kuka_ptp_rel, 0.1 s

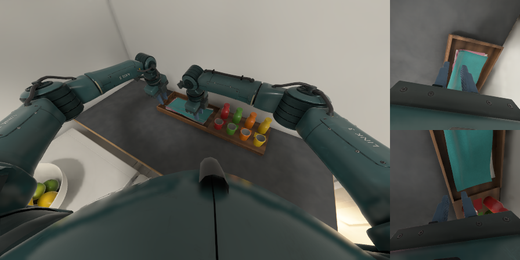R joints 79 0 -89 64 68 -86 0, 541 34 97, 19 -8 -98, 89 -41 20, 28. L joints 76 31 -80 61 -103 74 -85, 631 227 95, 20 -9 -98, 89 -40 21, 26. Torso joints 503. Base. Head 6 52. Camera 105 8 529, 62 6 -78, 10 -99 0

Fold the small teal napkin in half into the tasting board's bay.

R: PTP_REL {A1 0.53, A2 1.08, A3 -0.09, A4 3.01, A5 1.22, A6 -1.00, A7 2.39}
R: GRIP(68.1)
L: PTP_REL {A1 0.23, A2 1.31, A3 -0.16, A4 1.87, A5 -0.14, A6 0.55, A7 0.16}
L: GRIP(66.3)
